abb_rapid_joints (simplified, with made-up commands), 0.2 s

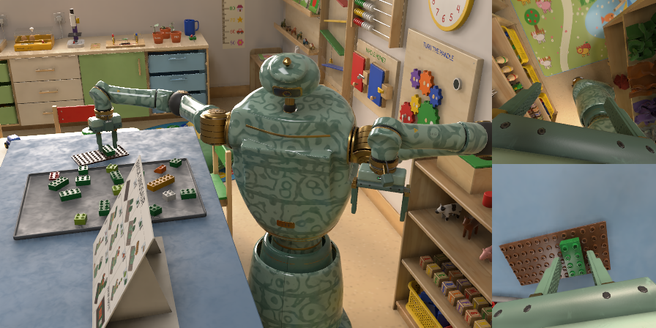R joints 114 140 -85 71 -137 119 19, -8 -745 33, 1 -1 -100, -78 62 -1, 45. L joints 162 70 -118 131 158 -119 98, 393 299 164, 0 0 -100, 0 -100 0, 110. Torso joints 153. Base. Camera 1686 394 893, -85 -30 -43, -33 95 0
T_ROB_R: MoveAbsJ [114.2,139.6,-84.7,71.3,-137.2,119.1,19.1], v10, fine, tool0;
T_ROB_R: g_MoveTo 44.9;
T_ROB_L: MoveAbsJ [162.4,70.3,-118.4,131.0,158.2,-119.2,98.4], v10, fine, tool0;
T_ROB_L: g_MoveTo 110.0;
Set_torso [152.9];
Set_base [0.0,0.0,0.0];

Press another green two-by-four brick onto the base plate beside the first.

T_ROB_R: MoveAbsJ [111.2,139.7,-82.3,73.1,-136.1,121.1,19.8], v150, fine, tool0;
